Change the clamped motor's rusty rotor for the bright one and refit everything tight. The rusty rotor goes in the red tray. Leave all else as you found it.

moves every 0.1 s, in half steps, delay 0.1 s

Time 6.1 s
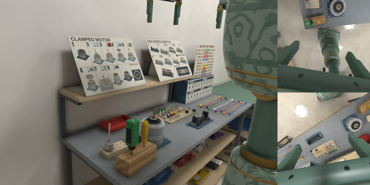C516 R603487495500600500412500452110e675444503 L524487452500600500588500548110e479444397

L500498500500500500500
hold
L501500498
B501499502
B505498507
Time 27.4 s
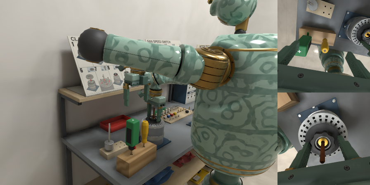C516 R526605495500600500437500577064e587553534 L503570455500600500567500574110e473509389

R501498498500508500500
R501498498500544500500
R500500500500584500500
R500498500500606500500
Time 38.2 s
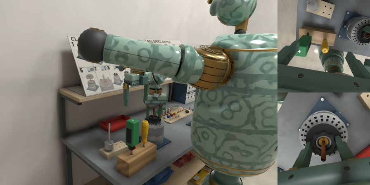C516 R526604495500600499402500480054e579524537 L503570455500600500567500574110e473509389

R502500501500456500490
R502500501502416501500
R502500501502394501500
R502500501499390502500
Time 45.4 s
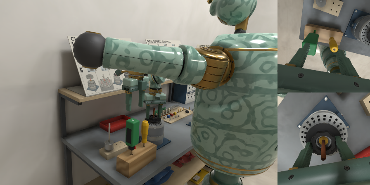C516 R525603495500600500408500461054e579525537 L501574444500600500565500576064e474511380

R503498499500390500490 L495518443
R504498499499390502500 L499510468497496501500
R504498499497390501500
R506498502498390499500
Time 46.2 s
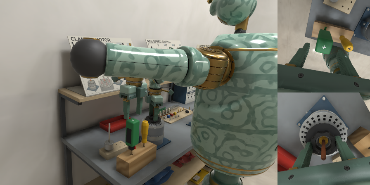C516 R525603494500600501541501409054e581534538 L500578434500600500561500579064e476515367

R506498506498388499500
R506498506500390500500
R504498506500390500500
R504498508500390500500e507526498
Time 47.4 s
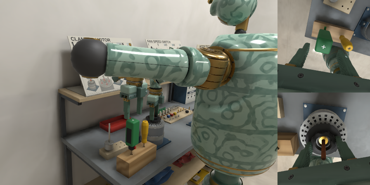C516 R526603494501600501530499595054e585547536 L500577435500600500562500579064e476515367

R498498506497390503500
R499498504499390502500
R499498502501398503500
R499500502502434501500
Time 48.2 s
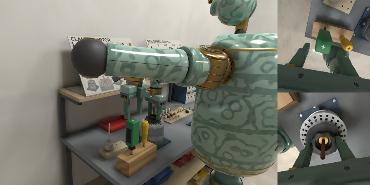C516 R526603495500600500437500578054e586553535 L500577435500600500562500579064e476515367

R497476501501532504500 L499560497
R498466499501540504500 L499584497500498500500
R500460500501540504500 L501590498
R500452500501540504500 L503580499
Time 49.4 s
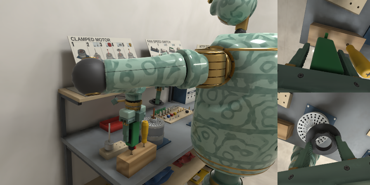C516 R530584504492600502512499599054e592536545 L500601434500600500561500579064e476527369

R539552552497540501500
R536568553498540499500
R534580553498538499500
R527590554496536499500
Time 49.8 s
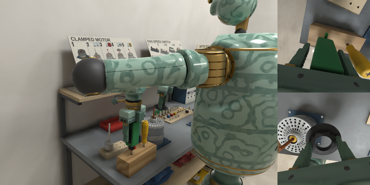C516 R538596516492600502540501592054e605542550 L500601434500600500561500579064e476527369

R518594556497532497500
R509596557498526495500
R502596554498520493500
R498592540498514493500
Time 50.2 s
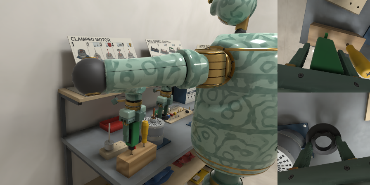C516 R541617528496600501559502580054e612552549 L500601434500600500561500579064e476527369

R498582523500514494500
R499550508499536496500
R500518500501564498500
R498500499503578499500
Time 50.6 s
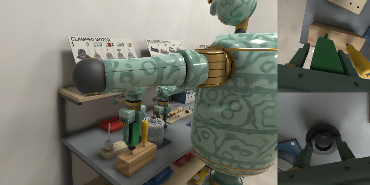C516 R541631532500600500575500566054e611559544 L500601434500600500561500579064e476527369

R499498497500574500500
R500496500500546500500
R501498498500518500500
hold
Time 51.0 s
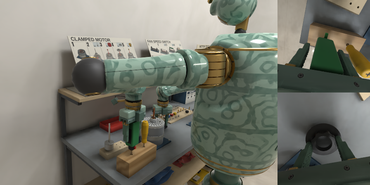C516 R541631532500600500596500529054e611559544 L500601434500600500561500579064e476527369

hold
R500516500 L500500500500500500460
R502532501 L500498500500500500460
R502532501 L500498500500500500460
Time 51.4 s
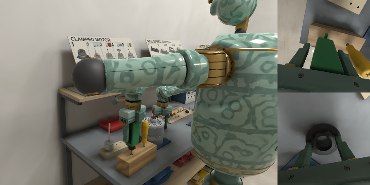C516 R541633532500600500596500528054e610559544 L500601434500600500561500579049e476527369

R502522501 L500498500500500500460
L502498501500500500490
L502498501500500500490
R500502500 L500498500500500500490
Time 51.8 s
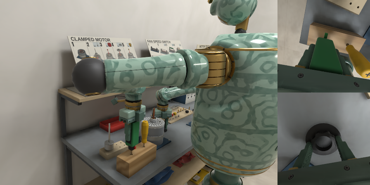C516 R541637532500600500596500528054e610562542 L500601434500600500561500579042e476527369

hold
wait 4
L500496500
hold
hold
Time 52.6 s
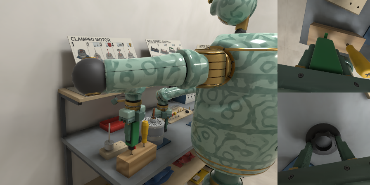C516 R541637532500600500596500528054e610562542 L500601434500600500561500579042e476527369

hold
R500502500500500500510 L502480501
L500460500
L500438500
L500420500
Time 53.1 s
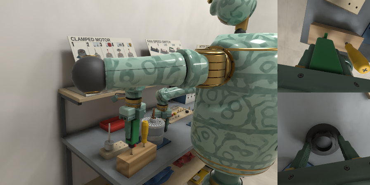C516 R541637532500600500596500528064e610562542 L500598434500600500561500579042e476525369

L500412500
L500418500
L502448501
L502478501
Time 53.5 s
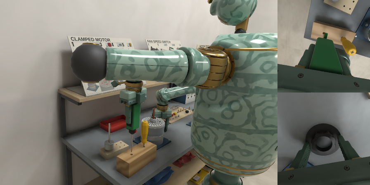C516 R541637532500600500596500528064e610562542 L500581434500600500561500579042e476517366

hold
hold
L500498500
hold
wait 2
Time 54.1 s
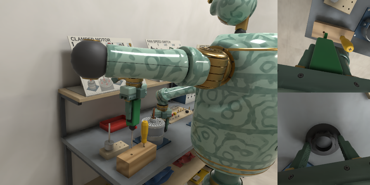C516 R541637532500600500596500528064e610562542 L500579434500600500561500579042e476516367

R503464499500496500492 L511480534500502506500
R507426498500490500500 L522460570500502511500
R519406500500484500500 L527446591500500511500
R534406500498478499500 L529444591499500508500
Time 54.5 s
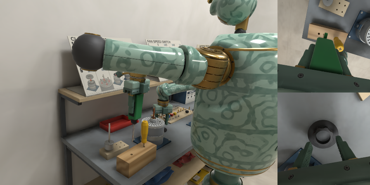C516 R542627532500600500594500533056e611559545 L502574443496600500561503579042e474512376

R547406498498472499500 L532446588
R555410496500472500500 L538454588501500503500
R559412496500472500500 L548466592
R561414496499472497500 L556480593503500499500
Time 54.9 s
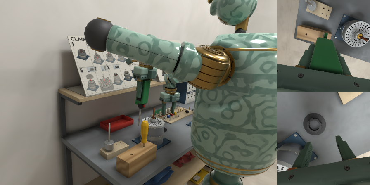C516 R551608531499600501587500550056e620549552 L510564463493600499561505579042e475502400

R562414499499472497500 L560492592502500494500
R561414496499472497500 L559502585503500492500
R559414496499472497500 L549518569503500491500
R550422497499474497500 L534528546503500491500e515538548
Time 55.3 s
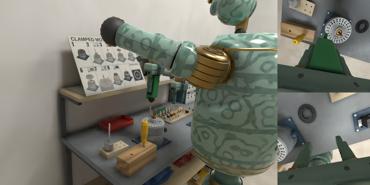C516 R564591531499600501575500567056e631538556 L522563481496600499561503579042e482499421

R531450496498482499500 L517522523
L504508508
R503496497 L500500500
R503498499
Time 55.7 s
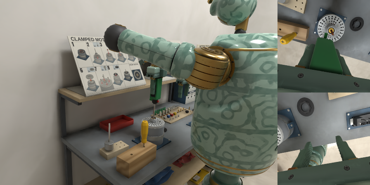C516 R569582531499600500567500574056e637532557 L525567486500600500561500579042e484504428

hold
hold
hold
L499500497
hold
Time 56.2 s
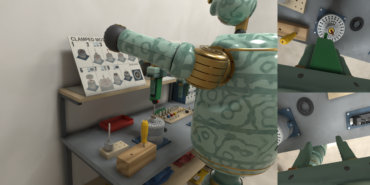C516 R570582531500600500567500574056e637532557 L525567486500600500561500579042e484504427

L501498498
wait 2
L503506499
L505514498
L505518498
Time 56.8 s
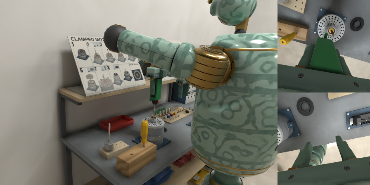C516 R570582531500600500567500574056e637532557 L525568486500600500561500579042e484504427

L503516499
L501516498
L501514498
L501512498
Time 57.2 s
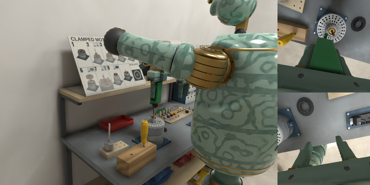C516 R570582531500600500567500574056e637532557 L526572486500600500561500579042e484507428

L500512500
L498512499
L498514499
hold
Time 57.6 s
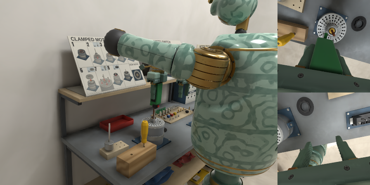C516 R570582530500600500567500574056e637532557 L526573486500600500561500579042e483507428

hold
hold
hold
hold
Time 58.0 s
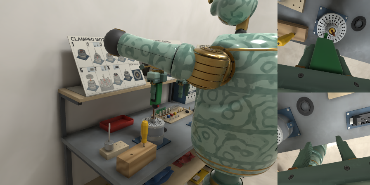C516 R570582530500600500567500574056e637532557 L526573486500600500561500579042e483507428

hold
hold
hold
hold
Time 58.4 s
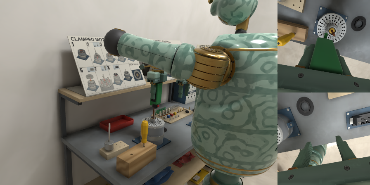C516 R570582530500600500567500574056e637532557 L526572486500600500561500579042e483507428

L498516499
hold
hold
hold
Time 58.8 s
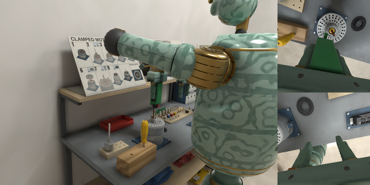C516 R570582530500600500567500574056e637532557 L526572486500600500561500579042e484507428

hold
hold
hold
L498518499
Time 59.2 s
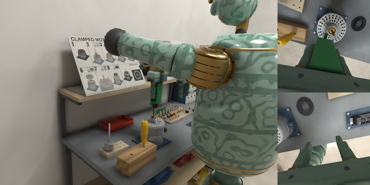C516 R570582530500600500567500574056e637532557 L526572486500600500561500579042e484507428

hold
L498518499
hold
L498518499
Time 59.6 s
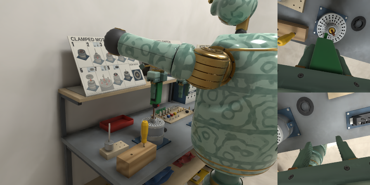C516 R570582530500600500567500574056e637532557 L526572486500600500561500579042e484507428

hold
L498518499
hold
hold
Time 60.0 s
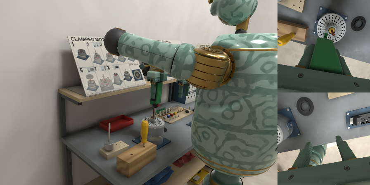C516 R570582530500600500567500574056e637532557 L526572486500600500561500579042e484507428

hold
hold
hold
hold
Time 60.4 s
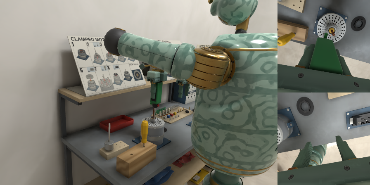C516 R570582530500600500567500574056e637532557 L526572486500600500561500579042e484507428

hold
hold
hold
hold
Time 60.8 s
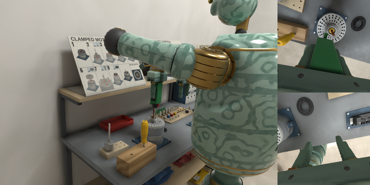C516 R570582530500600500567500574056e637532557 L526572486500600500561500579042e484507428

hold
hold
hold
hold
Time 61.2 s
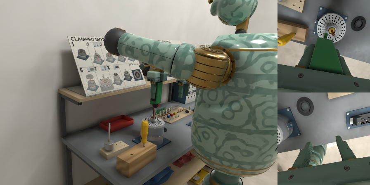C516 R570582530500600500567500574056e637532557 L526572486500600500561500579042e484507428

hold
L498504499
L500490500
L506478506
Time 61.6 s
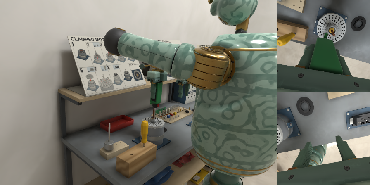C516 R570582530500600500567500574056e637532557 L526572486500600500561500579042e484507428

L515472516
L535480534
L545490546
L537502539
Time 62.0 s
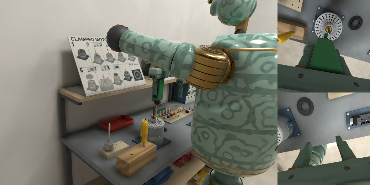C516 R570582530500600500567500574056e637531557 L529568489500600500561500579042e487504432

L520508520
L507514505
L503516499
L501516498
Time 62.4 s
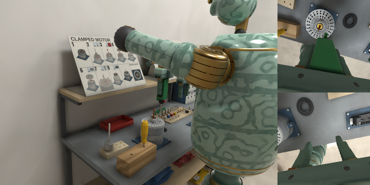C516 R570582531500600500567500574056e637532557 L534570495500600500561500579042e491504438

L503516499
L500514500
L498512499
L498514499
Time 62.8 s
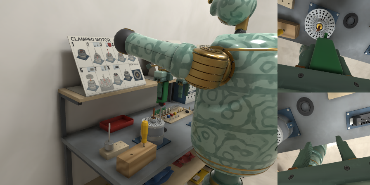C516 R570582531500600500567500574056e637531557 L535573495500600500561500579042e491506439

hold
Le497516501
hold
L499516497
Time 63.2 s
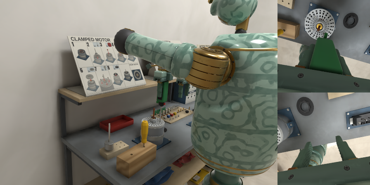C516 R570582531500600500567500574056e637532557 L535572495500600500561500579042e491507439

hold
hold
hold
hold
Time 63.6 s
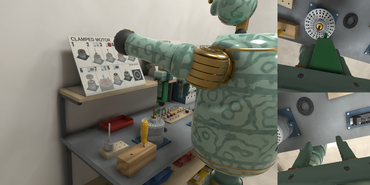C516 R570582530500600500567500574056e637532557 L535572495500600500561500579042e491507439

L498516499
L498514499
hold
hold
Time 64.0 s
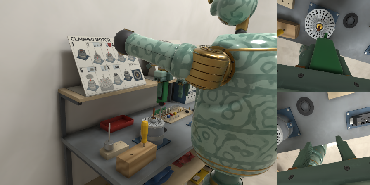C516 R570582530500600500567500574056e637532557 L535572495500600500561500579042e491507439

hold
hold
hold
hold
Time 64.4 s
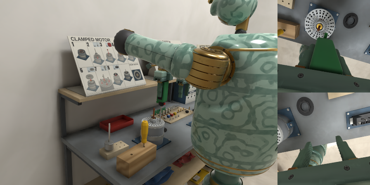C516 R570582530500600500567500574056e637532557 L535572495500600500561500579042e491507439

hold
hold
hold
hold
